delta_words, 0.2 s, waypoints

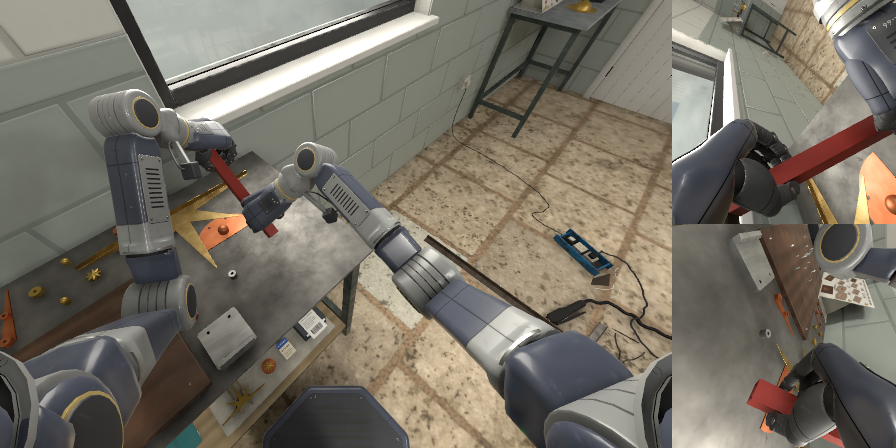R -182 543 406, -35 87 36, -72 0 -70, 13, tips 15 22 124, 16 55 125, 7 44 64, -10 42 57, -22 41 52. L -273 427 498, -27 92 27, -71 0 -70, 19, tips 16 -30 124, 21 -64 125, 4 -64 125, -12 -63 121, -27 -62 109. Base. Head 0 53. Camera 622, 0 80 60, 100 0 0

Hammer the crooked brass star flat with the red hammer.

R right 2 up 1 away 1 tipaway 0 close 13t504535488i507468482m500501499r500501499l500500500 L right 25 up 29 near 23 tipaway 6 tipleft 6 close 15t501470487i499516494m500507497r500504499l499501499 B500500500
